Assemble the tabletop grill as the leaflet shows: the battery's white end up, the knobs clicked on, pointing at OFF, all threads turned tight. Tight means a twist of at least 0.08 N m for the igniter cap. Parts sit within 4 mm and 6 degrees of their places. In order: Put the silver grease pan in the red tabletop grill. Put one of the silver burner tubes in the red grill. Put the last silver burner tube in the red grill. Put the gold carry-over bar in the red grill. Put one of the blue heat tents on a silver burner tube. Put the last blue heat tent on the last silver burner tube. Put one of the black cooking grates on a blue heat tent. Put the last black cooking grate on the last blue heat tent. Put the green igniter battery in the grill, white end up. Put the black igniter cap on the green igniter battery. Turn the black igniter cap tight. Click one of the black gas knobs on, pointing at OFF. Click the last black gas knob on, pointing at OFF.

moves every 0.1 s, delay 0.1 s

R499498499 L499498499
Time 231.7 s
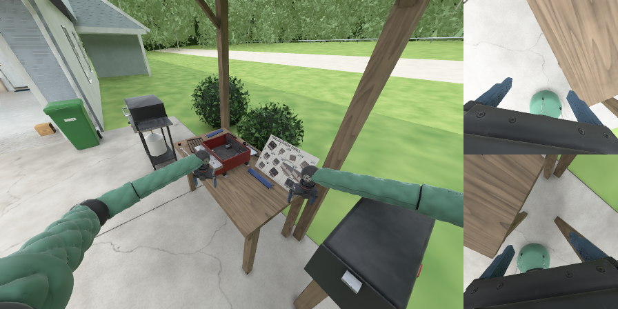C536 R597686388500600500599500487110e671586294 L460683418500600500599500487110e370628327 E508535

R499487499
R500470499 L499499499
R500458499
R499456498e501483504
R499466499e499486506
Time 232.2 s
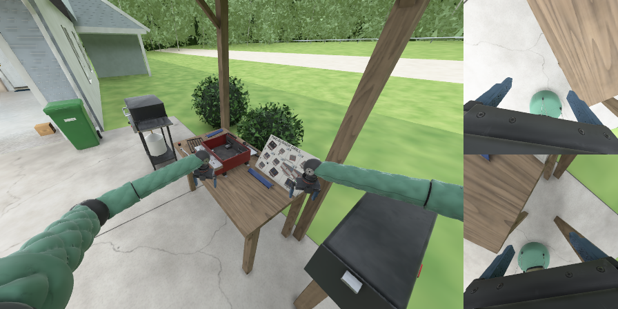C536 R597673388500600500599500487110e673583292 L460683418500600500599500487110e370627327 E508535

R499484499e496497507
hold
hold
hold
hold
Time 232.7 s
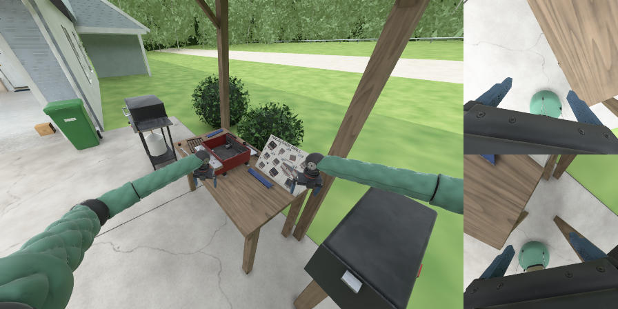C536 R597667388500600500599500487110e674578292 L460683418500600500599500487110e370627327 E508535

R499498498
R499497497
R499497497
hold
R499498499
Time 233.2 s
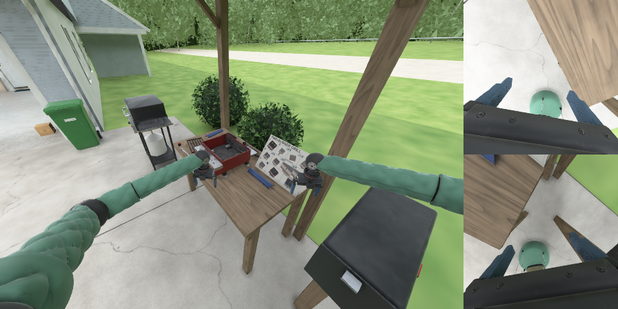C536 R597667388500600500599500487110e674578292 L460683418500600500599500487110e370627327 E508535

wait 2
B501501500
B502502500
B503504499
B505506498
B506508498
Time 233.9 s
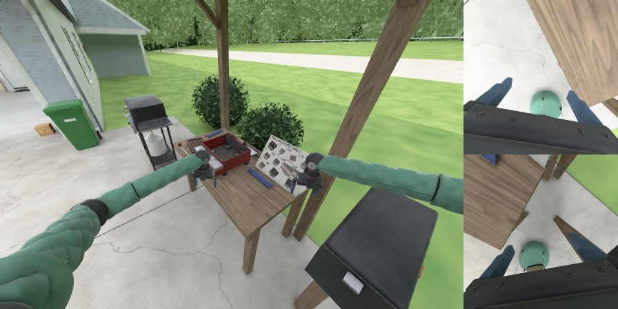C536 R597667388500600500599500487110e674578292 L460683418500600500599500487110e370628328 E508535

B508509499
B509511498
B511513497
B512514497
B514516497
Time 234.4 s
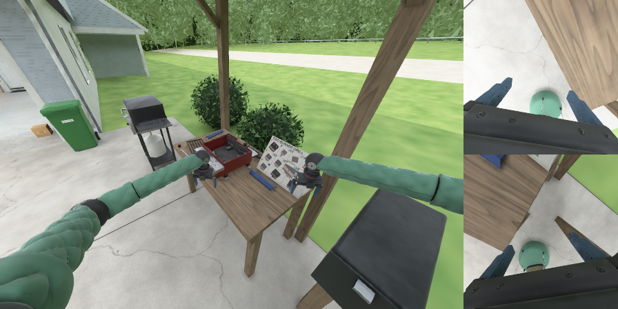C536 R597667388500600500599500487110e674578292 L460683418500600500599500487110e370628328 E508535

B515518497
B516519496
B517520496
B518522496
B520524495
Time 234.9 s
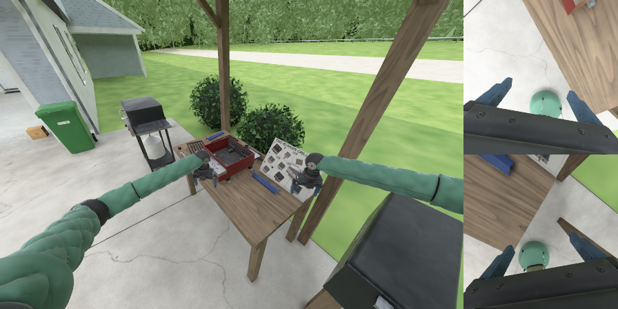C536 R597667388500600500599500487110e675578291 L460683418500600500599500487110e371628326 E508535

B521525495
B522527495
B523527495
B524529494
B525530494
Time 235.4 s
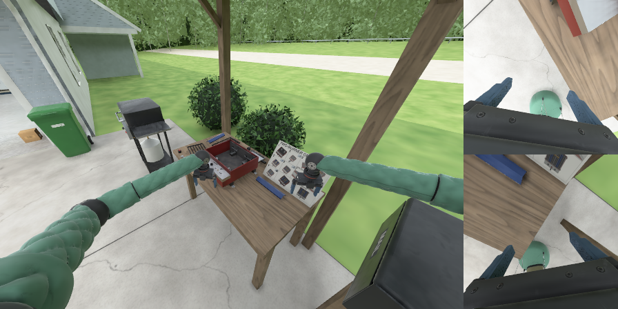C536 R597667388500600500599500487110e674578292 L460683418500600500599500487110e370627327 E508535

B527531493
B527532494
B528534494
B529534493
B529534493
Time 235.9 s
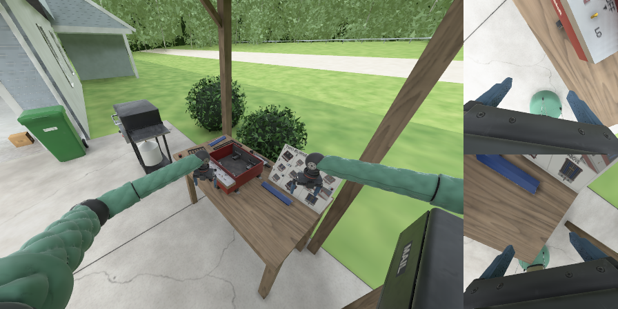C536 R597667388500600500599500487110e674578292 L460683418500600500599500487110e370628328 E508535

B529535493
B530536493
B530536493
B530536493
B531536492
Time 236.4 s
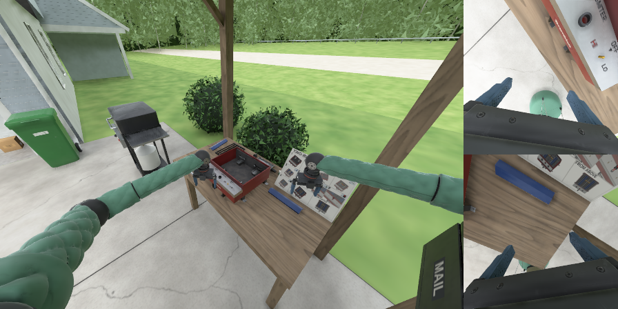C536 R597667388500600500599500487110e674578292 L460683418500600500599500487110e370627327 E508535

B532537492
B531537493
B532539493
B532538492
B532537492
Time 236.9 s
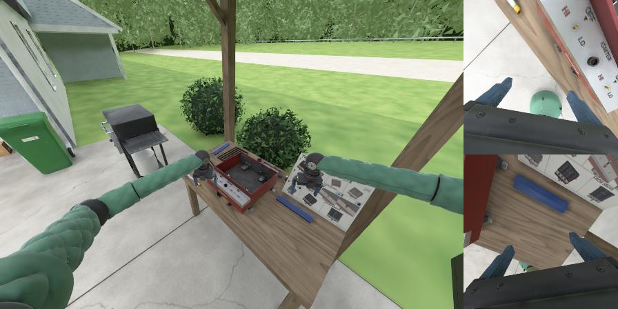C536 R597667388500600500599500487110e674578292 L460683418500600500599500487110e370627327 E508535

B532538493
B532538493
B531537492
B532537492
B531536493
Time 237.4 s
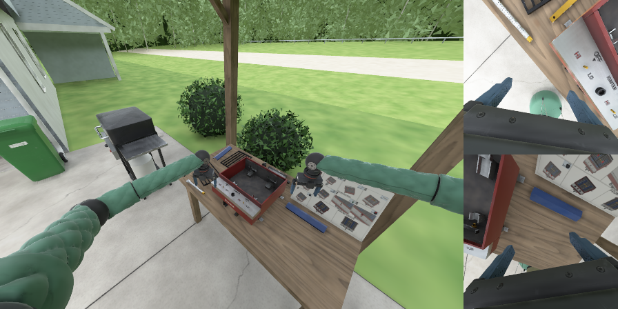C536 R597666388500600500599500487110e674578292 L460683418500600500599500487110e370627327 E508535

B530536493
B530536493
B529534493
B529534493
B527533494
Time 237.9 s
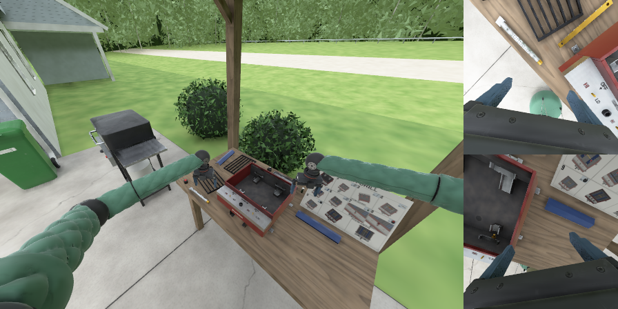C536 R597666388500600500599500487110e676578290 L460683418500600500599500487110e372627325 E508535

B527532494
B526530494
B525530494
B524529494
B523528494
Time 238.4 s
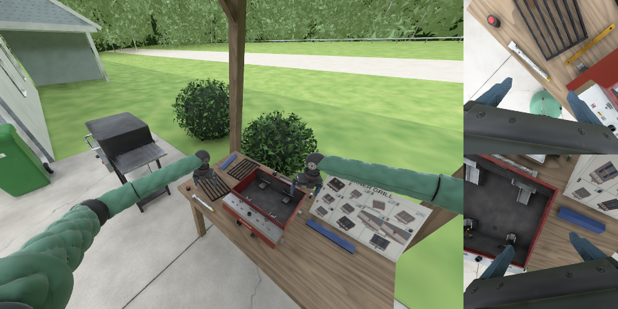C536 R597666388500600500599500487110e674578291 L460683418500600500599500487110e370627327 E508535

B523527494
B521525495
B520523496
B519522496
B517521496
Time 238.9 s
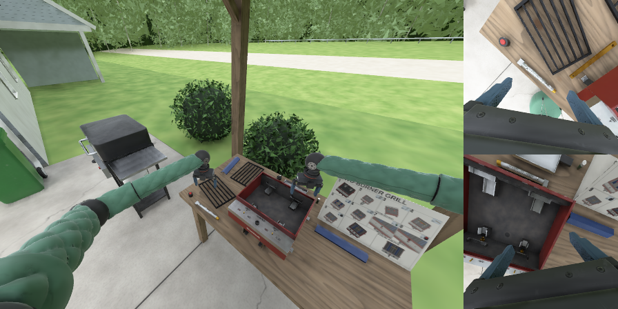C536 R597666388500600500599500487110e674578291 L460683418500600500599500487110e370627327 E508535

B516520496
B515518496
B514516496
B513515497
B511513498
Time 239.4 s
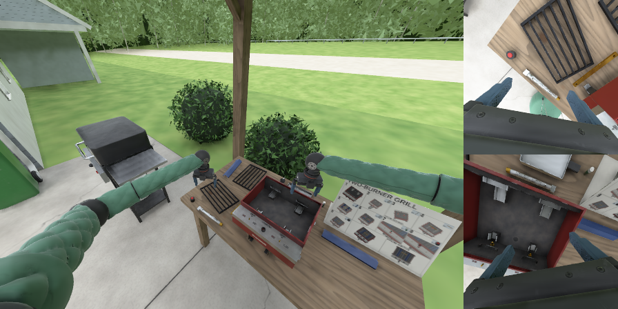C536 R597666388500600500599500487110e674578292 L460683418500600500599500487110e370627327 E508535

B509511498
B508510498
B507508498
B505506498
B504505499
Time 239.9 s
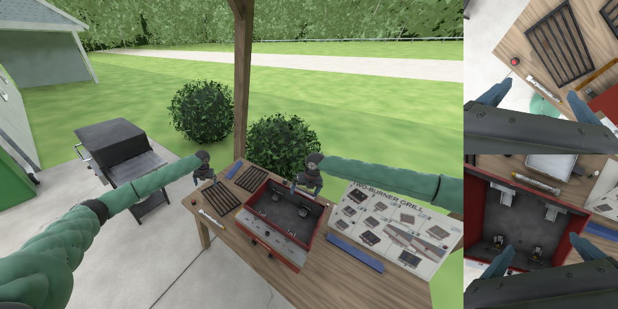C536 R597666388500600500599500487110e674578291 L460683418500600500599500487110e370627327 E508535

hold
hold
hold
hold
E490507
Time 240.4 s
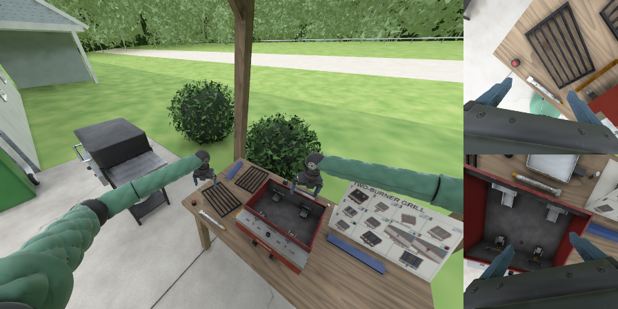C536 R597666388500600500599500487110e674578292 L460683418500600500599500487110e370627327 E508535

E465525
E433547
E408565
E403568
E420557
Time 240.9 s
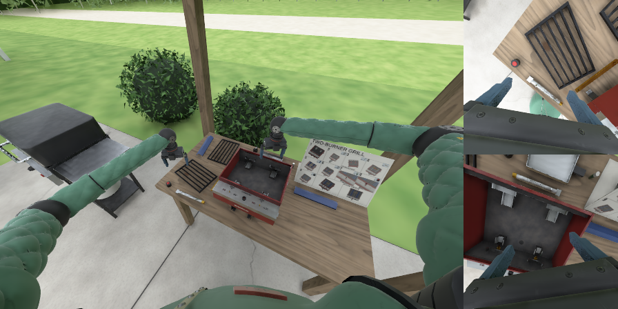C550 R538661413500600500598500520110e643573347 L399678396500600500598500520110e344622280 E488549

E451535
hold
hold
hold
hold
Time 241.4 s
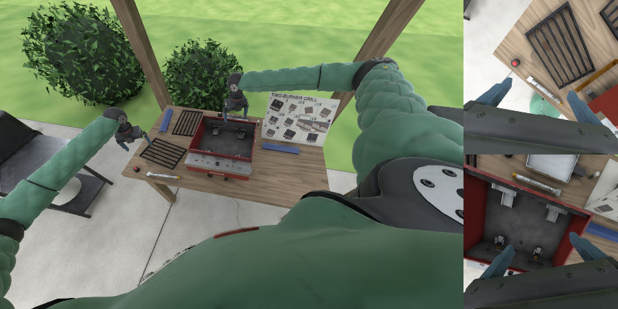C557 R506659418500600500593500536110e621570371 L372675377500600500593500536110e338620255 E479556

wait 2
R505502507500510500460
R510506516500521500460
R516511524500530500460
R518513529500536500460e493509502
R519514532501538500463e491509503
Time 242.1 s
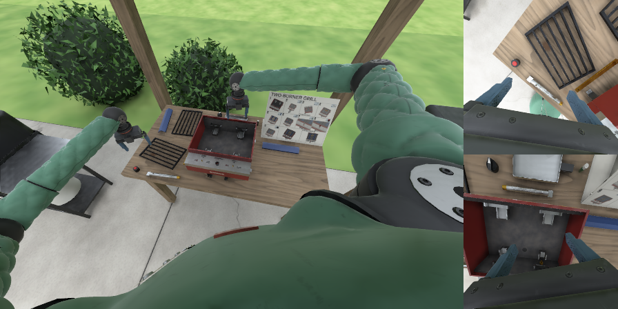C557 R511663426500600499600500503075e621573371 L372675377500600500593500536110e338620255 E479556

R519513532501538500500e490510503
R519513530500538500500e488512504
R519514531500539500500e487512504
R519519531501539500500e484515505
R519522531501538500500e481516506
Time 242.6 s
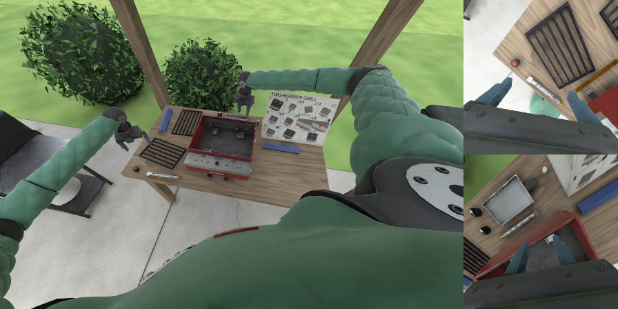C557 R522671444499600499576500435048e619578371 L372675377500600500593500536110e338619255 E479556

R518527529501536500500
R518533528501535499500
R515537525501531499500
R513539522501528500500
R513541521501527500500e466526506
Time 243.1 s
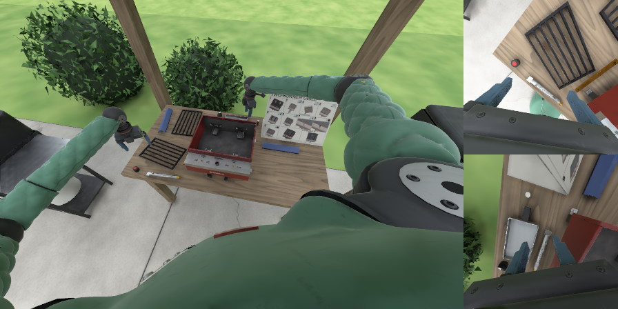C557 R531689460500600500521500402048e610588372 L372675377500600500593500536110e337620254 E479556

R512539519501525500500e463525507
R510534516501521500500
R508525512501516500500
R504512506501509500500
hold
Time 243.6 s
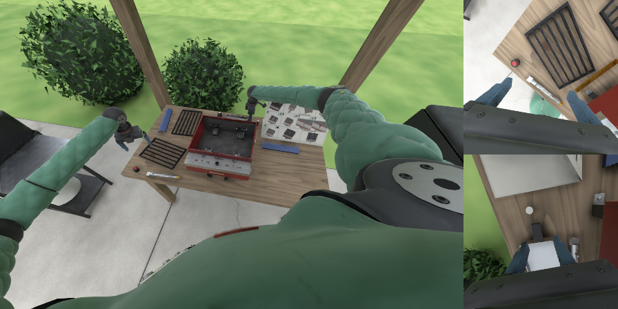C557 R537708469500600500482499402048e600597372 L372675377500600500593500536110e338619254 E479556

R500497499
hold
hold
hold
R499498499
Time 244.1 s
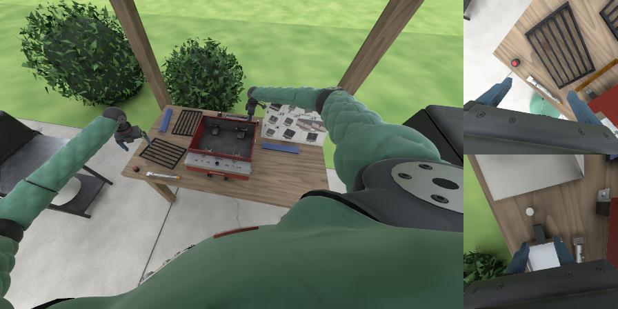C557 R537708470499600500481500402048e600597372 L372675377500600500593500536110e338620254 E479556

R499498499
hold
hold
R500507500500500499500
R500517502
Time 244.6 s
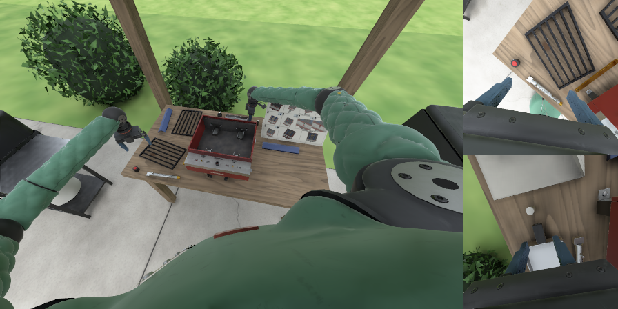C557 R537710470500600500481500402048e599598373 L372675377500600500593500536110e337620254 E479556

R499523500
R499522499
R499518499
R500513498
R501507498
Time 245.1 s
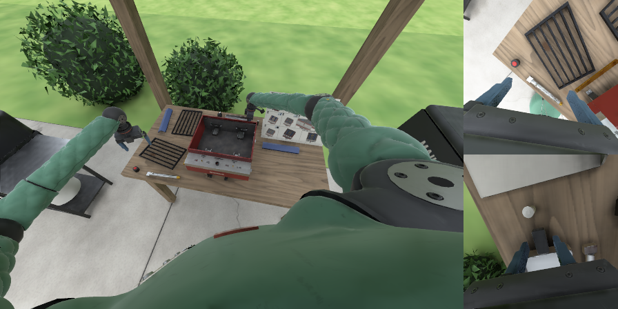C557 R537721470500600500481500402048e592605372 L372675377500600500593500536110e338619254 E479556

hold
hold
R500497498500500500460
R500497498500500500460
R500498499500500500460
R500498499500500500468
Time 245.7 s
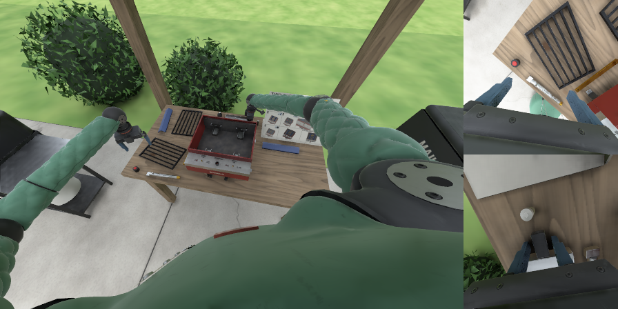C557 R537722470500600500481500402024e591605372 L372675377500600500593500536110e338620254 E479556

hold
hold
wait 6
R500487498e490497504
R500475498e497490505
R500462499e503486505
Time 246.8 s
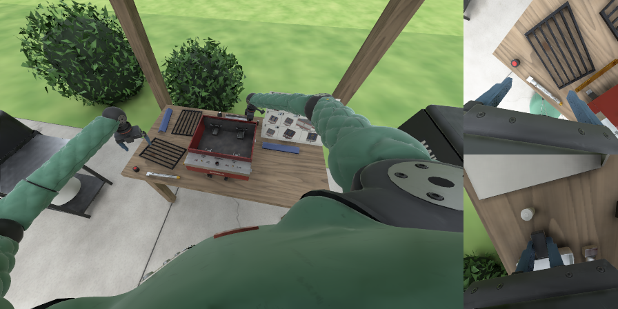C557 R537718470501600500481500402024e594602372 L372675377500600500593500536110e338619254 E479556

R501455499e507484504
R500452499e506483505
R499454499e503483505
R499453499
R499454499
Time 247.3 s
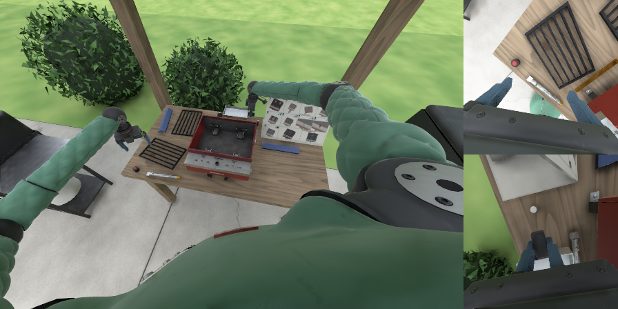C557 R537695470501600500481500402024e605590373 L372675377500600500593500536110e337620254 E479556

R500454499
R499456499e500485504
R500462499e497487505
R499469499e494491505
R499482498
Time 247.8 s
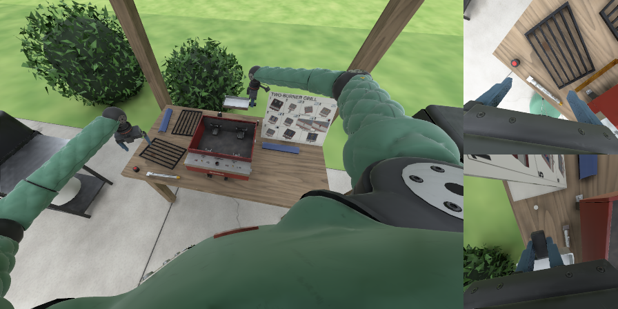C557 R537675470501600500481500402024e611580373 L372675377500600500593500536110e337620254 E479556

R499492498
hold
hold
hold
hold
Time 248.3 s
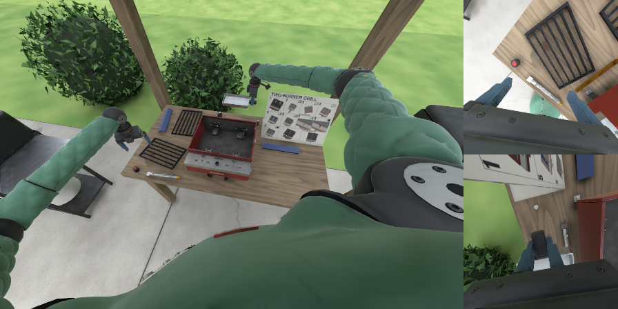C557 R537673470501600499481500402024e612580373 L372675377500600500593500536110e337619254 E479556

R499497498501500501500
hold
hold
hold
R494497486500491501500
R488497472500480501500
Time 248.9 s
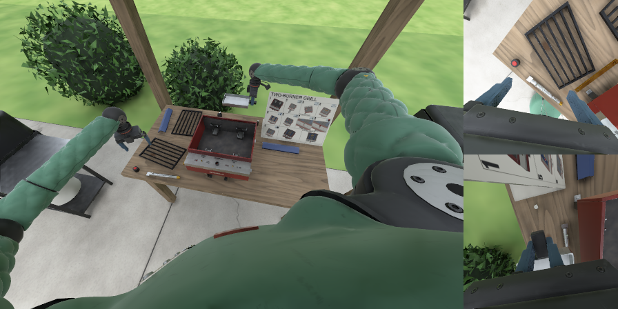C557 R537673470500600500483500402024e613580372 L372675377500600500593500536110e337620254 E479556

R484498460500470501500
R482497452500464501500e506499498
R480497448500462501500
R479497448500462501500
R478500448500461501500
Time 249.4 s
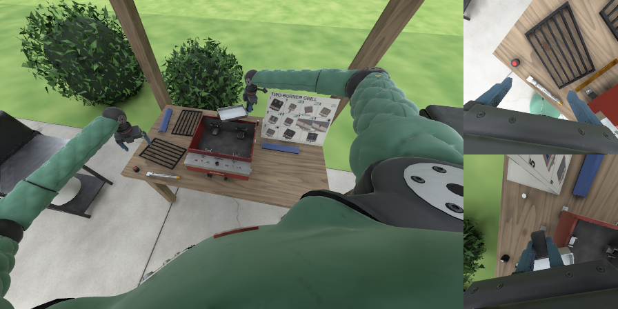C557 R527673447500600501543501410024e622578368 L372675377500600500593500536110e337620254 E479556

R479499449499461500500e498501501
R479499448499461500500e497499502
R479498448499461501500
R480499447499461501500
R480498449499462500500
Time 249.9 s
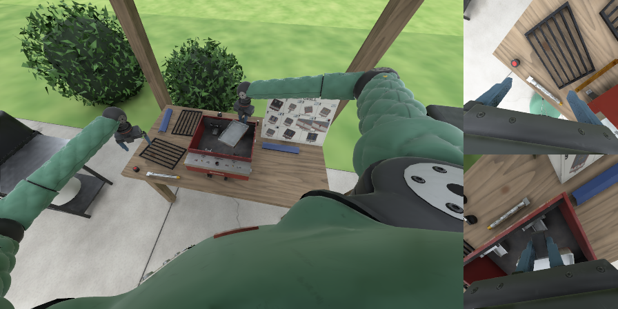C557 R517673419499600500593501462024e626577367 L372675377500600500593500536110e338620254 E479556

R480498448499461500500e489501506
R480499448499462500500e488500507
R479498449499462500500e485502508
R479498447499461500500e484504508
R479498448499461500500e481502510
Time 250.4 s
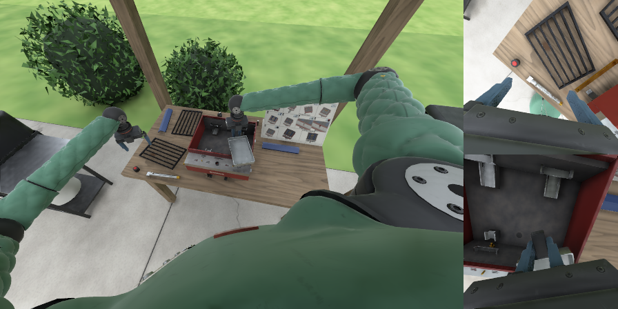C557 R506674392500600500594500535024e623577369 L372675377500600500593500536110e338620255 E479556

R480499450499462500500
R481499450499462499500
R480499447499462499500
R480498448499462499500e469504513
R481498449499462499500e466502514
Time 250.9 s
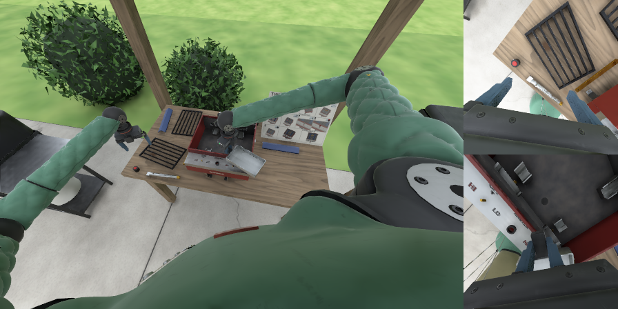C557 R495674365500600500546500589024e612578374 L372675378500600500593500536110e338619255 E479556

R481499450500462499500e463500515
R481499449500462499500
R481498449500462499500
R481499449500462499500
R481499450500463499500e450501513
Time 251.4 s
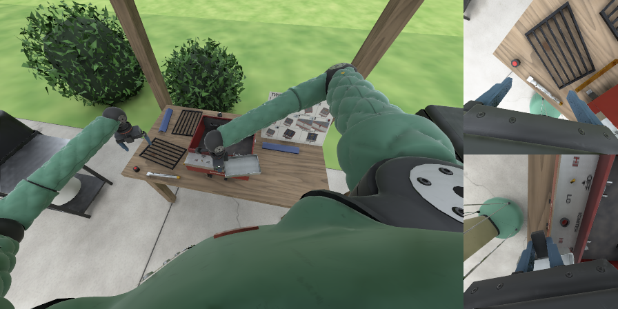C557 R485674340501600501481499598024e597579380 L372675378500600500593500536110e338620255 E479556

R481499449500462498500
R480500449500461498500
R480502449500462499500
R481505449500462500500e439503504
R484510453500465500500e439503500
